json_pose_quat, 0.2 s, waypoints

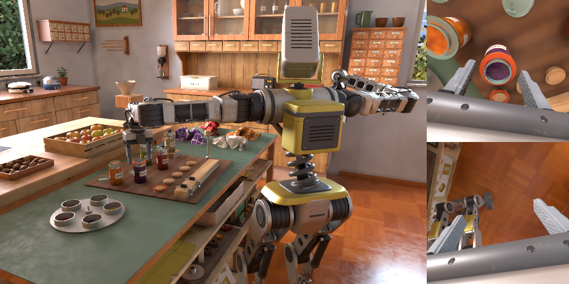R 295 -360 228, 0 0 -100, 0 -100 0, 110. L 315 553 109, 0 0 -100, 26 -97 0, 70. Base. Camera -998 619 555, 92 -27 -28, -28 -96 1
{"right": {"position": [0.295, -0.360, 0.228], "rotation": [0.000, 1.000, 0.000, 0.000], "gripper": 0.110}, "left": {"position": [0.315, 0.553, 0.109], "rotation": [0.002, -0.991, -0.130, 0.001], "gripper": 0.070}, "base": [0.000, 0.000, 0.000]}

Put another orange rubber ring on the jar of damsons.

{}
